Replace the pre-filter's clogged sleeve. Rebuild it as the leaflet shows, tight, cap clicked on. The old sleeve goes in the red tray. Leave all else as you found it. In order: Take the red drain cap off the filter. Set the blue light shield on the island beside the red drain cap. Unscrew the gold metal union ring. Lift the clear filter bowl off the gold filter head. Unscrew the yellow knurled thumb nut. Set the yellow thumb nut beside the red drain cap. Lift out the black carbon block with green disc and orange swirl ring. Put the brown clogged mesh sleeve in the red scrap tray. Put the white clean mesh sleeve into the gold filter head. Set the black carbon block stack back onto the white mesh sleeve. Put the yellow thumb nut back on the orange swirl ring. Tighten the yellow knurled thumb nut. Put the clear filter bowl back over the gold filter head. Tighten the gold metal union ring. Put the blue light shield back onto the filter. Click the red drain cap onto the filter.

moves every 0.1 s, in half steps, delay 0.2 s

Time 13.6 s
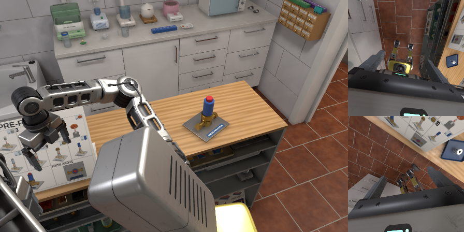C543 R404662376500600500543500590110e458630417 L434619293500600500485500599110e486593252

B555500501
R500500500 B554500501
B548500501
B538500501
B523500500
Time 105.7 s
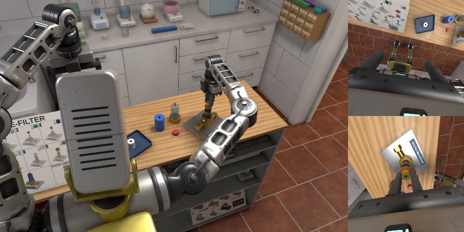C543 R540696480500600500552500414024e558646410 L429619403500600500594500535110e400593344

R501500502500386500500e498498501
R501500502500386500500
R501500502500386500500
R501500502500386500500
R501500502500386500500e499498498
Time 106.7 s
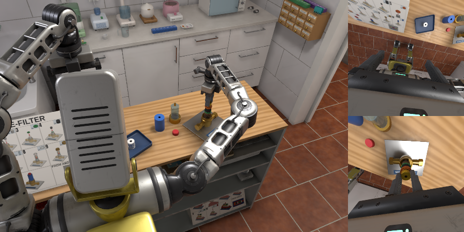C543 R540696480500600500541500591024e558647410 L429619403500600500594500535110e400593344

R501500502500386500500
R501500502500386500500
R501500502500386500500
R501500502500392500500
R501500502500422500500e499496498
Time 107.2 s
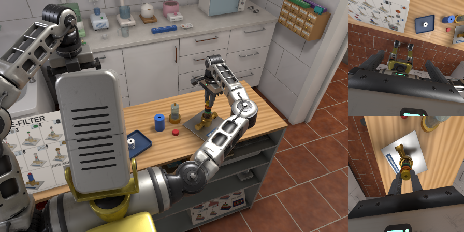C543 R540696480500600500439500579024e558648410 L429619403500600500594500535110e400593344

R501498502500456500500
R501494502500482500500
R501490502
R501488502
R501488502502500499500
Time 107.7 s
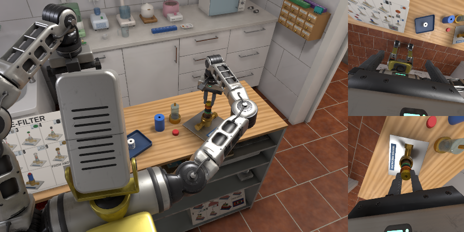C543 R540696479500600499408500539024e558648410 L429619403500600500594500535110e400593344

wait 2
R501492502
R501496502502500499512
R501498502
R501500502502506499500
R500502500500522500500
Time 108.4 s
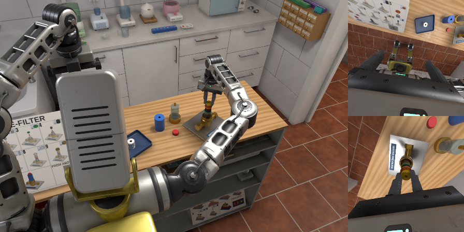C543 R540696480500600499408500538025e558648410 L429619403500600500594500535110e400593344

R500502500500544500500
R500500500500572500500
R500500500500596500500
R500500500500606500500e499494498
R500500500500608500500
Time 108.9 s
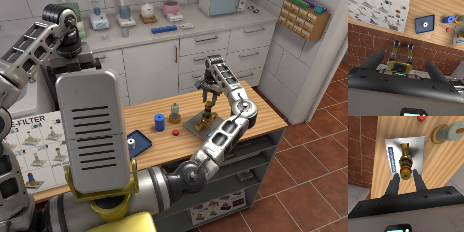C543 R540696480500600500425500567036e558649410 L429619403500600500594500535110e400593344

R499500498500608500500
R499502498500608500500e500496500
R500500500500610500500
R500498500500610500500
R500500500500608500500
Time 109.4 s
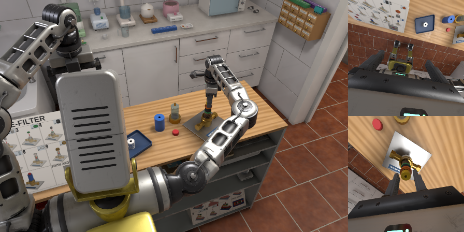C543 R540696480500600500518500598036e558648410 L429619403500600500594500535110e400593344

R500500500500608500500e498494501
R500500500500608500500
R500498500500608500500
R500500500500608500500e498494501
R500500500500608500500
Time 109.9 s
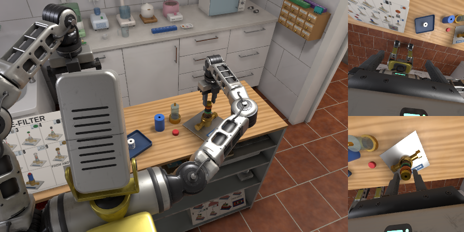C543 R540696480500600500594500535036e558647410 L429619403500600500594500535110e400593344

R500500500500608500500
R500500500500608500500
R500500500500610500500e499494498
R500500500500604500500
R500500500502574499500
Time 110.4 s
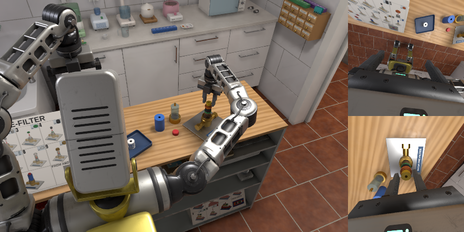C543 R540696480500600500578499437036e558647410 L429619403500600500594500535110e400593344

R500502500500542500482
R500500500500518500500
hold
hold
R500500500500496500500
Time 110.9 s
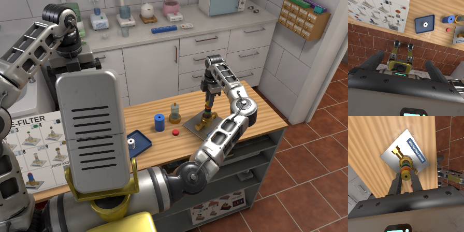C543 R540696480500600500529499404024e558646410 L429619403500600500594500535110e400593344

R500500500500478500500
R500500500500456500500
R500500500501428502500e500496500
R500500500501404502500
R501500502500394500500
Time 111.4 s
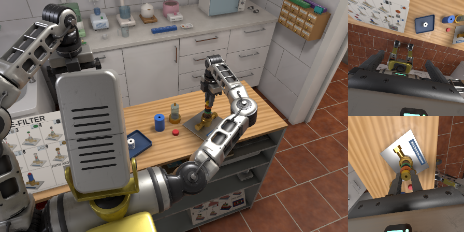C543 R540696480501600500545499411024e558646410 L429619403500600500594500535110e400593344

R500500500499392498500
R500500500500392500500e500500500
R500500500500392500500
R500498500500392500500
R500500500500392500500
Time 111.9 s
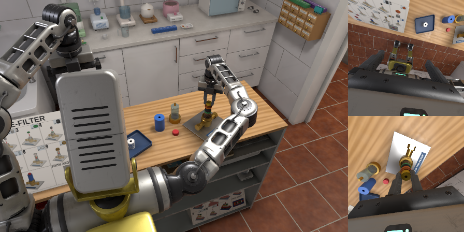C543 R540696480500600500599500487024e558647410 L429619403500600500594500535110e400593344

R500500500500392500500e500498500
R500500500500390500500
R500500500500390500500
R500500500500392500500
R500500500500392500500e499496498
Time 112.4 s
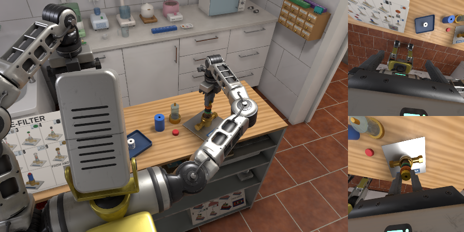C543 R540696480500600500561500579024e558647410 L429619403500600500594500535110e400593344

R500500500500392500500
R501498502500392500500
R502500501500392500500
R501500502502392499500
R501500502502398499500e501496498
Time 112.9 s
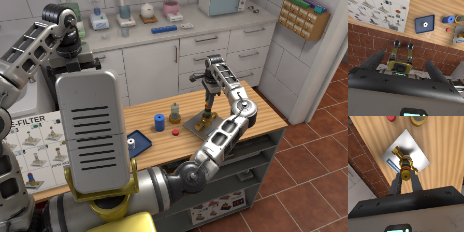C543 R540696480500600499464501593024e558648410 L429619403500600500594500535110e400593344

R501500502500426500500
R501498502500458500500
R501494502500482500500
R501490502
hold
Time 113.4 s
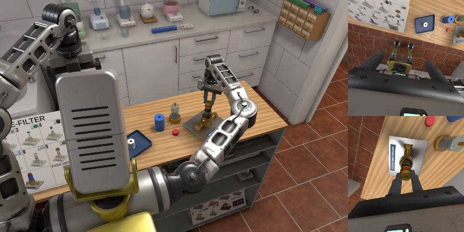C543 R540696480500600499409500541024e558648410 L429619403500600500594500535110e400593344

R501496502502500499500
hold
hold
R500486500500502500500
R498476499501508502500
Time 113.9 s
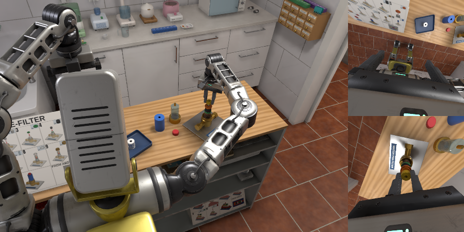C543 R540694480500600500408500539024e558648410 L429619403500600500594500535110e400593344

R487480489500528500500
R477494477500552500500
R467512470500574500500
R461528463500588500500
R459536461500594500500e519508485
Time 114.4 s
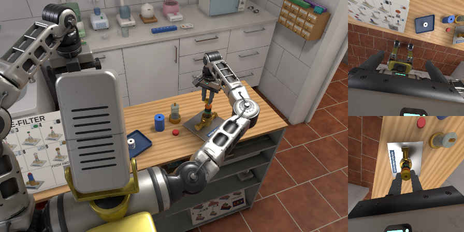C543 R537691476500600500423500564024e559647409 L429619403500600500594500535110e400593344

R459540461499594502500e515508488
R459540461499594502500e512510491
R459540461501594502500e510508491
R459540463500596500500e507506494
R459538463498596501500e502506499
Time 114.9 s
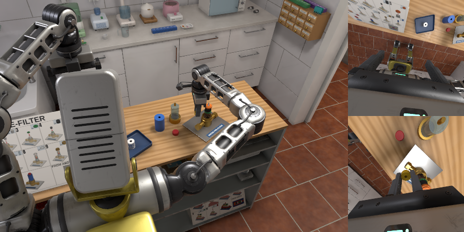C543 R525701466500600501500499600024e564650405 L429619403500600500594500535110e400593344

R459538461499594502500e502506499
R459540461501594502500e502506499
R461540463500596500500
R459538463498594501500
R459540461499594502500
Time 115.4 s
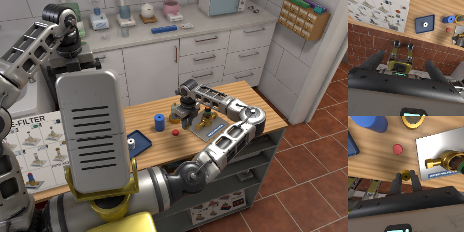C543 R513712456500600501578499562024e565651405 L429619403500600500594500535110e400593344

R459542463501592502500e489502511
R467544470500578500500e489498511
R475542478500560500500
R486540487500534500500
R495536495500512500500
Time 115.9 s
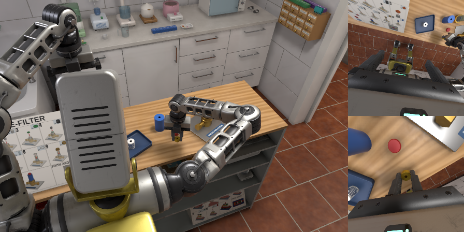C543 R503724447500600500599500486024e562652408 L429619403500600500594500535110e400593344

R500526500
R500514500
R500506500
hold
hold
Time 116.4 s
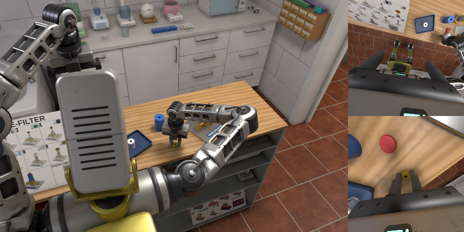C543 R501731445500600500597500476024e560654410 L429619403500600500594500535110e400593344

R500500500501500502527
hold
R500500500500500500500
hold
R500492500
R500478500
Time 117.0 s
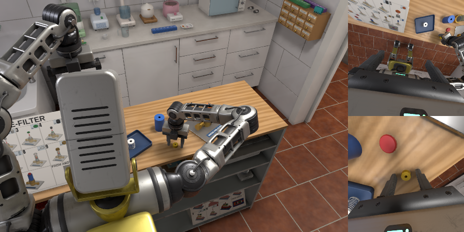C543 R501731445500600500597500476051e560654409 L429619403500600500594500535110e400593344

R506462507
R519444516
R533434530500500500509
R550432547
R563434558e511488487
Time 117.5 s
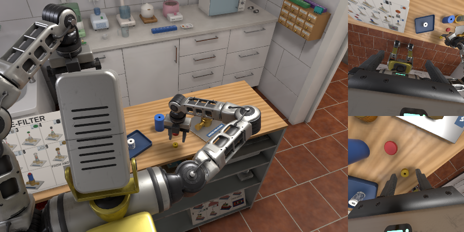C543 R504721448500600501597500476051e562653408 L429619403500600500594500535110e400593344

R569434562e504484493
R569436564e498484499
R570438566e491484505
R570440566
R569444562
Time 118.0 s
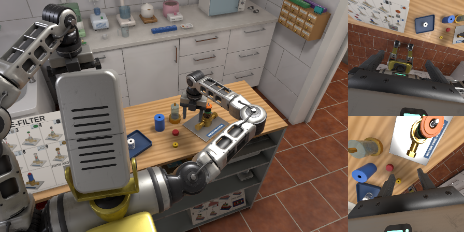C543 R522703464499600500597501476060e564650405 L429619403500600500594500535110e400593343

R561456556
R550476547
R533498530
R517516516
R506518507
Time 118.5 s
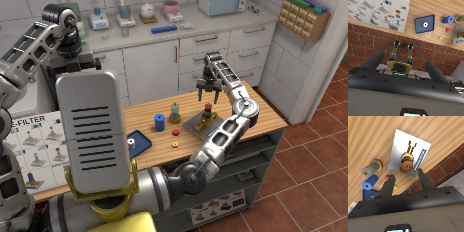C543 R539691479499600500597501476060e559646409 L429619403500600500594500535110e400593344

R501510502
hold
hold
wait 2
R500512500
R500526500
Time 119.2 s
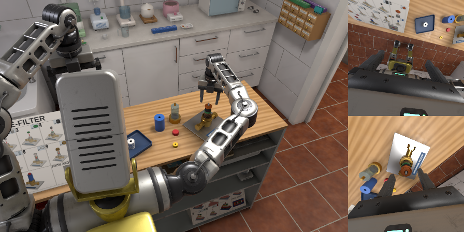C543 R540694480500600501597500476060e558647410 L429619403500600500594500535110e400593344

R500544500
R500554500e504512501
R500548500e504510499
R500532500e501504502
R500518500e501506502
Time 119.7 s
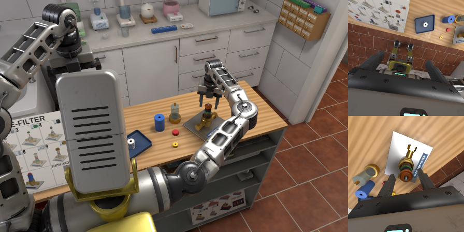C543 R540703480500600500597500476060e559649410 L429619403500600500594500535110e400593344

R500508500500500500469e500502500
hold
hold
hold
hold
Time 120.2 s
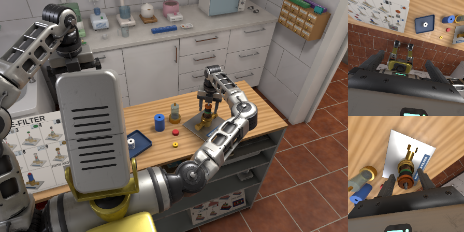C543 R540708480500600500597500476060e559650410 L429619403500600500594500535110e400593344

hold
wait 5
R500498500
R500494500
R500482500
R500468500
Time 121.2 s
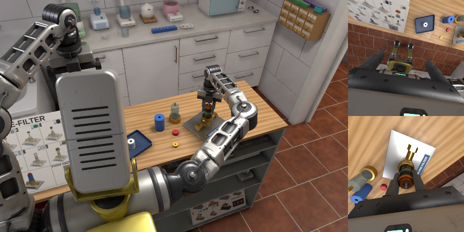C543 R540708480500600500597500476033e559650410 L429619403500600500594500535110e400593344

R500452500
R499438498
R497434497
R494438493
R487466481
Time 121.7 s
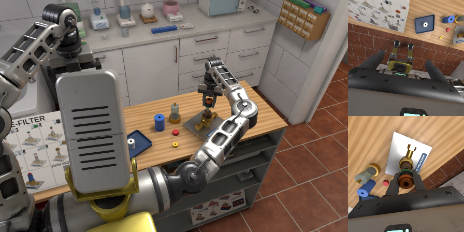C543 R540697480500600500597500476033e559647410 L429619403500600500594500535110e400593344

R476498465
R467536453
R458568445
R455586440e531526475
R455590440e523520479
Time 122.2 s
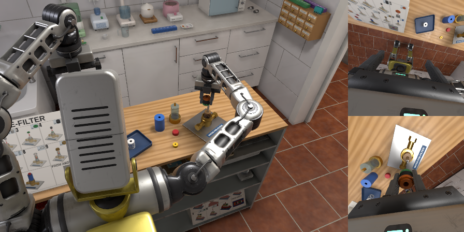C543 R535692473500600501597500476033e562647406 L429619403500600500594500535110e400593344

R457590439
R460588442
R467580453
R474570466
R487556481
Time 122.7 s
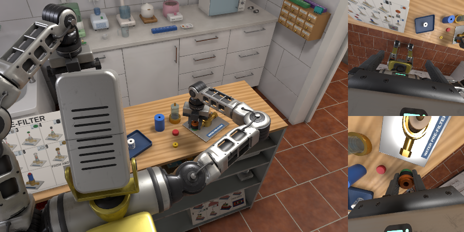C543 R522717456500600501597500476033e568654401 L429619403500600500594500535110e400593344

R496542493
R499526498
R500514500
hold
R500502500
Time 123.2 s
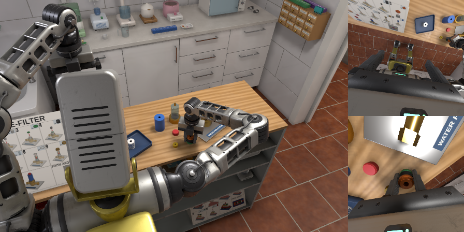C543 R519731451500600500597500476033e568657402 L429619403500600500594500535110e400593344

hold
hold
R500500500500500500510
R500500500500500500504
R500500500500500500527
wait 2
